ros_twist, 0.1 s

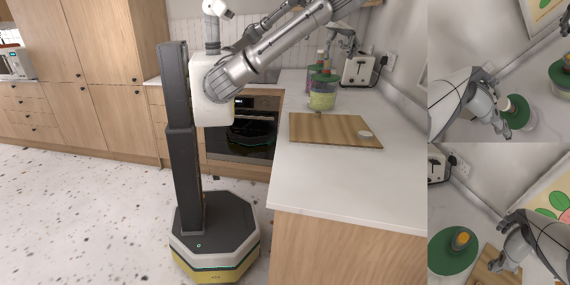R 581 7 1152, 1 -3 -100, 97 -23 1, 74, tips 11 6 134, 26 96 135, 7 96 135, -11 43 71. L 623 319 1204, 0 0 -100, -94 34 0, 104, tips 9 10 133, 25 -112 135, 6 -113 135, -11 -113 131. Base. Camera 52 -993 1311, -2 88 -47, 100 -1 -6

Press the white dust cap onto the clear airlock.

right_twist: {linear: {x: 0.007, y: -0.219, z: -0.098}, angular: {x: 0.05, y: 0.01, z: -0.06}}
right_gripper: {position: 0.084}
right_thumb: {thumb_x: 0.000, thumb_y: 0.000, thumb_z: 0.000}
right_index: {index_x: 0.000, index_y: 0.000, index_z: 0.000}
right_middle: {middle_x: 0.000, middle_y: 0.000, middle_z: 0.000}
right_ring: {ring_x: 0.000, ring_y: 0.000, ring_z: 0.000}
left_twist: {linear: {x: 0.000, y: 0.000, z: 0.000}, angular: {x: 0.00, y: 0.00, z: 0.00}}
left_gripper: {position: 0.104}
left_thumb: {thumb_x: 0.000, thumb_y: 0.000, thumb_z: 0.000}
left_index: {index_x: 0.000, index_y: 0.000, index_z: 0.000}
left_middle: {middle_x: 0.000, middle_y: 0.000, middle_z: 0.000}
left_ring: {ring_x: 0.000, ring_y: 0.000, ring_z: 0.000}
cmd_vel: {linear: {x: 0.000, y: 0.000}, angular: {z: 0.00}}
